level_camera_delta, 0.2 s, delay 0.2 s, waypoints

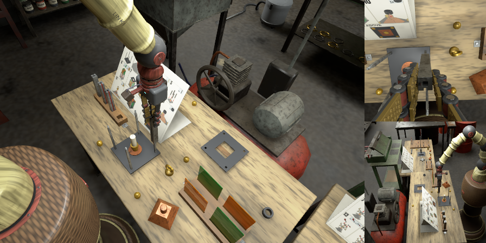R -64 619 483, -1 100 0, 66 1 -75, 21. Camera 863, 5 79 61, 100 -6 0

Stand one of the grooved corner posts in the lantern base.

R500578500500500499491
